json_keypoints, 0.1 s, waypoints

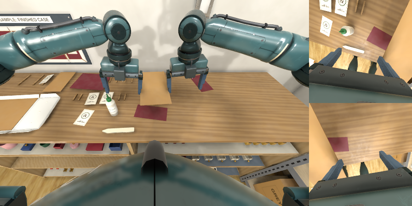R 456 -119 192, 2 -10 -99, 6 -99 10, 109. L 440 118 193, -1 11 -99, 7 -99 -11, 109. Base. Head 0 48. Camera 108 0 488, 67 0 -74, 0 -100 0
{"right": {"points": [454.1, -106.4, 311.8, 452.3, -54.9, 185.8, 459.5, -182.7, 199.2]}, "left": {"points": [440.7, 104.8, 312.7, 444.6, 54.6, 186.2, 435.0, 182.1, 200.7]}, "base": [0.0, 0.0, 0.000], "head": [0.001, 0.837]}

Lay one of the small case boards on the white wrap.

{"right": {"points": [452.7, -106.4, 313.1, 451.1, -52.5, 187.8, 458.7, -181.7, 199.5]}, "left": {"points": [439.8, 102.9, 313.2, 444.1, 50.5, 187.3, 434.4, 179.5, 200.5]}, "base": [0.0, 44.7, 0.000], "head": [-0.001, 0.837]}
